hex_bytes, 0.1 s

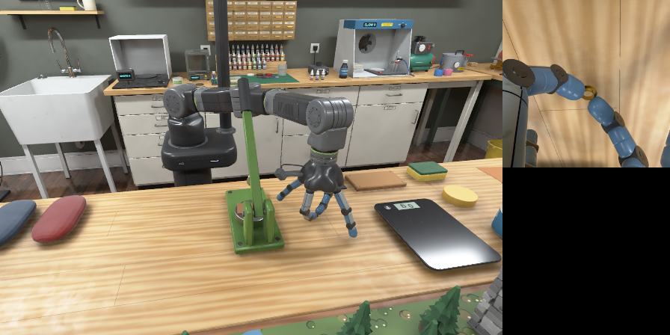R 158 439 544, -2 100 -7, 67 7 74, 11, tips 0 -13 132, 108 0 134, 0 14 132, -95 0 143. Camera 456, 0 49 87, 100 0 0

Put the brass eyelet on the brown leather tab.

86580E7B785E7DA7F4FFF8008008007E0800811800800800800800800
